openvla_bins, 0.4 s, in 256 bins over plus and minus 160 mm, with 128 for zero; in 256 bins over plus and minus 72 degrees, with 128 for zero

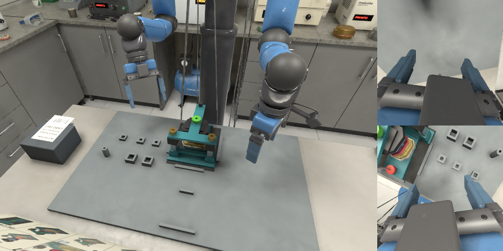R -132 -82 716, 19 94 28, -92 27 -29, 94. L 196 55 593, 1 73 68, 65 -52 55, 94. Base. Camera 1445, -1 -73 -68

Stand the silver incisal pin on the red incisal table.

done
